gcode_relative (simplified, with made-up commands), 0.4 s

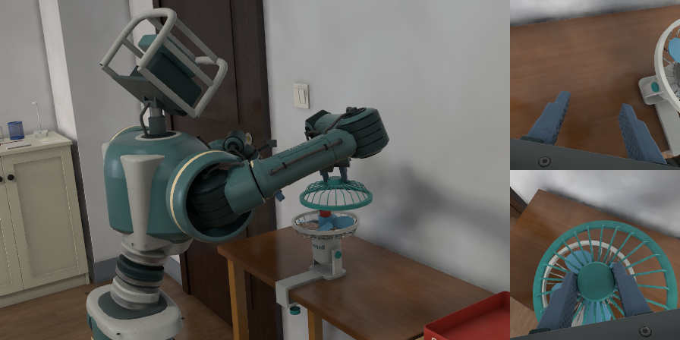R 522 12 286, 48 38 -79, 62 -78 0, 41. L 486 249 193, 52 -24 -82, -42 -91 0, 56. Base. Camera -433 -1238 717, 48 84 -25, 86 -51 -7

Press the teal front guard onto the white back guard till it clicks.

T1 G91 G1 X-11.1 Y24.2 Z-37.7 A0.0 B0.0 C0.9 S30.6
